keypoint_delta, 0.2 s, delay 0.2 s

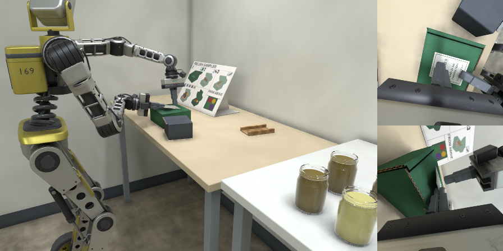R -135 358 1360, 94 17 29, 16 -98 8, 0. L -72 342 1386, 10 98 -18, -86 -1 -52, 0. Base. Camera 1250, 0 32 95, 100 0 0

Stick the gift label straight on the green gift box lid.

R500502500500496500499505499 L500523500497500497504500502 B500500500
